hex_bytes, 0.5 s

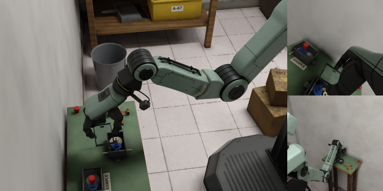R -124 845 714, -1 100 -1, -98 -1 -21, 33, tips 19 20 149, 19 90 150, 8 54 76, -13 51 68. Base. Camera 932, 0 69 72, 100 0 0

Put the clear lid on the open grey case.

8076688A17F28068B6D8A800800800800800800800800800800800800800800800
